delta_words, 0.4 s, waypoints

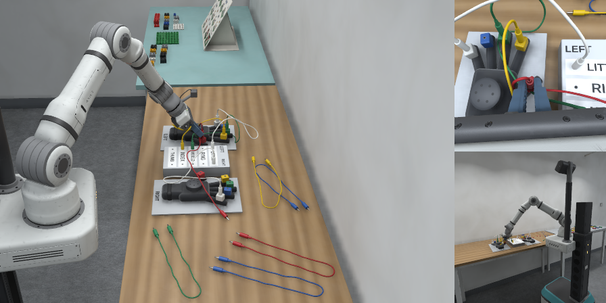R -91 981 1801, 59 79 14, 19 3 -98, 11. Base. Camera 1051, 1 51 86, 100 -1 0

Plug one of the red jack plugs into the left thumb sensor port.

R down 4 tipleft 1 close 11 B500500500
